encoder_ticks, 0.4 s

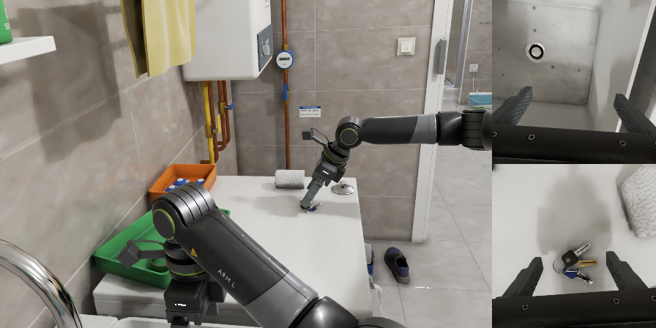R joints -3 77 84 77 -56 2, 483 -645 41, 49 -6 -87, -14 -99 0, 85. L joints 67 -18 52 1 -115 30, 616 -63 97, 0 0 -100, 0 -100 0, 110. Torso joints 680. Camera 433 402 573, 19 -90 -38, -98 -18 -6
2015,2925,3007,2919,1412,2069,85,2813,1843,2642,2054,735,2388,110,680

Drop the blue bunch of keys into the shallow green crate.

2027,2874,2986,2877,1413,2051,85,2813,1843,2642,2054,735,2388,110,680
